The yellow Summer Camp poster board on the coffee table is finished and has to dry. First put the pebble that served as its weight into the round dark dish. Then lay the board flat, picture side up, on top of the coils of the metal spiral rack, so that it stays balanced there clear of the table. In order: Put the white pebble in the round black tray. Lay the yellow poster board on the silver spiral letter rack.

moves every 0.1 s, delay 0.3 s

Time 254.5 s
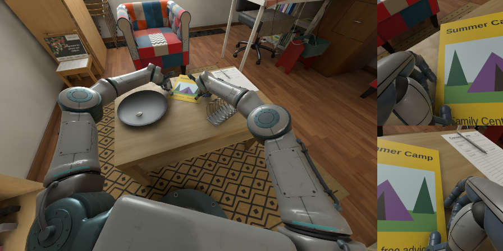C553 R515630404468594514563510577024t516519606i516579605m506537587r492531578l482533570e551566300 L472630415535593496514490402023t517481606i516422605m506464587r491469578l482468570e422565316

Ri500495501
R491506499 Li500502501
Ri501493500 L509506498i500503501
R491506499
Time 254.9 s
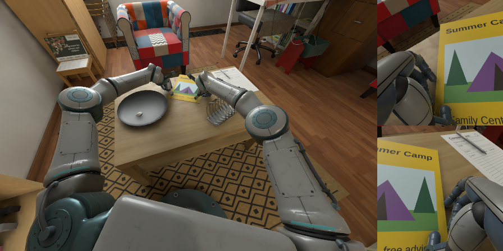C553 R515630404468594514563510577025t517519606i516581606m506537587r492531578l482533570e550566300 L473630415535593496515490402024t517481606i516420605m506464587r491469578l482468570e422564316

Ri501492500 Li501504501
Ri501491500
Ri501491499 Li501505501
R491505499i501490499 L509505497
R491503499 L509503497
R490501499i502489498 L509502497i501506501
R491499499 L509499498
R491495499i502488498 L509496498i501507500
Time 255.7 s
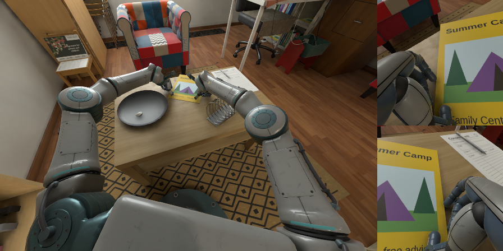C553 R515630404468594514563510577025t517519606i516580606m506537587r492531578l482533570e550566299 L473630415535593496515490402024t517481606i516421605m506464587r491469578l482468570e422564316

R491492499i502488497 L509493497
R491489499i502488497 L509488497i502510498
R491487498 L509486497
R491486498t500501500i501493499 L509486498i502512497
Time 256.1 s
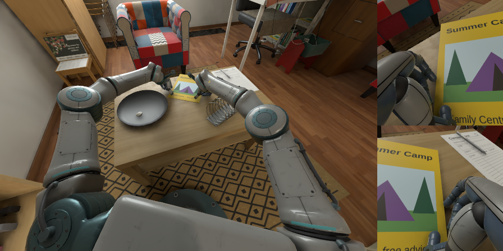C553 R515629404468594514563511577024t517519606i516580606m506537587r492531578l482533570e550566299 L473629415535593495515489402025t517481606i515419607m506464587r491469578l482468570e422564316

R491488499t500505499m500499498r500500498l501499499 L509487498
R491493499t500509498i501490497m500498496r500499496l501499496 L510491498i503512496
R491498499500497501500t500510498i502487496m500498496r500499496l502499496 Li503512496
Rt500496501i501496499m500501502r500500501l500501502 L509499497t500497500i501506499m500500499l501500500
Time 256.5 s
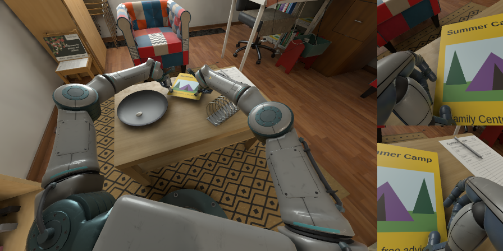C553 R515623404468594514563511577024t517519606i516580606m506537587r492531578l482533570e551562299 L473623415535593495515489402024t517481606i516420607m506464587r491469578l482468570e422561315

Ri501496499l500501502 Lt500493499i501507499m500501496r500501496l501501497
R491499498l500501502 L509498497t500491498i501510498m500502496l502501496
R492493499i502491498l500500502 L508491498m500502496r500501496
R493484499t499498500i502489498 L508482498t500506501i501503499m500499503r500499502l500499502
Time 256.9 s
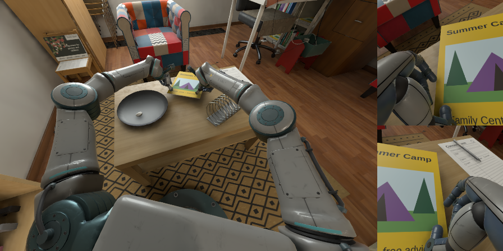C553 R515622404467593514563511577020t517524605i515582606m506536585r492531577l482532568e551562298 L473622415535593495515489402023t517480606i516420606m506464586r491469578l482468570e422561315

R492473498i502487497 L509472498l499499504
R493473498i502486497 L509473497i501502499l500499502
R493486499t500499500i503485497 L508484498i501506498l500499502
Li502509498
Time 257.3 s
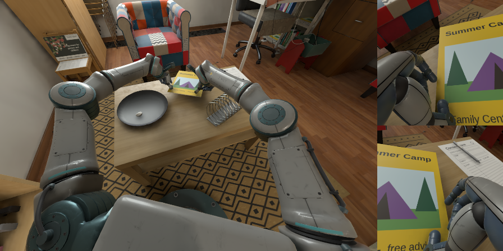C553 R515617404467593514563511577026t517519606i515584606m506537587r492531578l482532570e551558298 L473617415535593495515489402019t517476605i516420606m506465584r492469576l482468568e422558315

Ri502487497 Li502511498
Li502512498
R500500500500500500500i502488497 L500500500500500500500i502514498
L500500500i503515497
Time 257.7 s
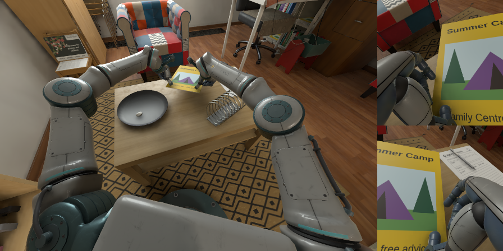C553 R515612404467593513563511577024t516518606i516579605m506537587r492531578l482532570e551557298 L473611415535593495515489402026t517481606i515416606m506464587r492469578l482468570e422557314

Li502512497
hold
Ri501495498 Li501506498
Ri501496499 Li501504499
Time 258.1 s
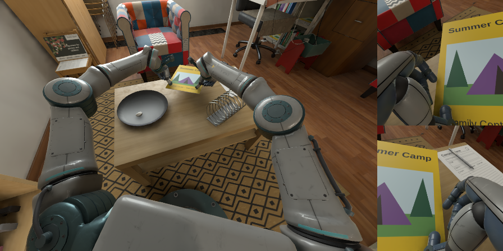C553 R516612404467594514564511576021t516518606i517573604m506537587r492531578l482532570e551557298 L472612415535593495516489402022t517481606i517425605m506464587r492468578l482468570e422557314

R495498499i501497499 L505497499
R495491499t499500500i501498499 L505491498i501503500
R495482499i500498499 L506482498i501503500
R495473499i501498499 L507473497i501502500
R496467498i501498499 L508466496
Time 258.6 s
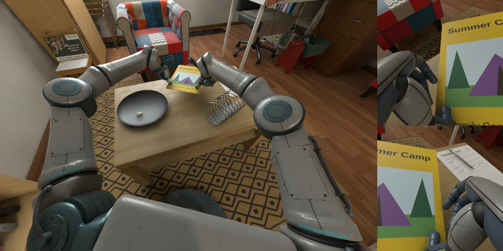C553 R516611404467594514564511576022t516518606i517574604m506537587r492531578l482532570e551556297 L472611415535593495516489402021t517481606i517426604m506464587r492468578l482468570e422556314

R500465493t500500499 L512463492i501503499
R507466487i501496500 L517465486500501500500i501503499
R514473479500498500500 L524473478
R520482473t501500500 L528482471500501500500
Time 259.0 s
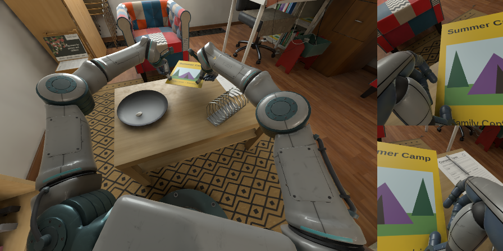C553 R516600403467594514564511576023t516519606i516577605m506537587r492531578l482532570e552550296 L473599414535593495517489402022t517481606i516423605m506464587r492468578l482468570e422551313

R524491469500497500500 L532490467
R526496467 L534495465500501500500
R527499466t500499500 L535498464i501505499
R527500465 L535499464500501500500
